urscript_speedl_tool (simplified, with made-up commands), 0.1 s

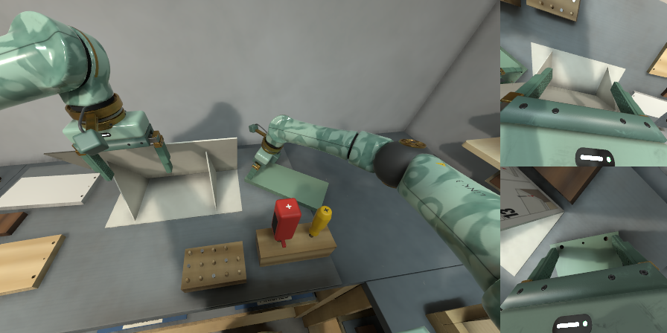R 27 486 488, -32 93 17, 47 0 88, 100. L -235 272 262, 1 100 1, -98 1 -18, 110. Base. Head -9 45. Camera 528, 0 71 71, 100 0 0

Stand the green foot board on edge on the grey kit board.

right: speedl(in_tool([-0.003, -0.074, -0.002, 0.18, -0.08, -0.54]), a=5)
right: rq_move(23)
left: speedl(in_tool([0.000, 0.000, 0.000, 0.00, 0.00, 0.00]), a=5)
left: rq_move(0)
set_base([0.000, 0.000, 0.00])
set_head([0.00, 0.00])
